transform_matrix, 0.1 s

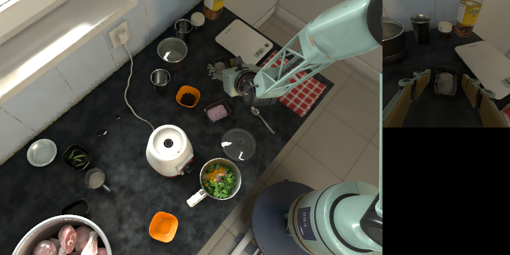R 468 -629 35, 19 -73 -66, -97 -26 0, 86. Base. Camera 654 7 966, -5 -36 -93, -100 3 4
matrix: 0.169 -0.966 0.195 0.468 -0.634 -0.258 -0.729 -0.629 0.754 -0.001 -0.656 0.035; gripper: 0.086
base: 0.000 0.000 0.000

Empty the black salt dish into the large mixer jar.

matrix: 0.169 -0.966 0.195 0.467 -0.634 -0.258 -0.729 -0.629 0.754 -0.001 -0.656 0.031; gripper: 0.053
